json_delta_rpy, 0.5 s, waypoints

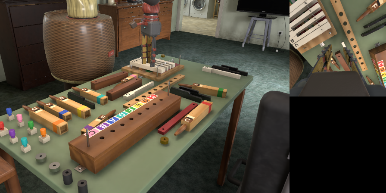R 495 -185 114, 1 1 -100, 75 -66 0, 43. Base. Camera 853 -1209 468, -31 84 -44, 93 36 3

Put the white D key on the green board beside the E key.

{"arm": {"position": {"x": 3.6, "y": -88.2, "z": -35.3}, "rotation": {"roll": -1.1, "pitch": 0.1, "yaw": 25.9}}}
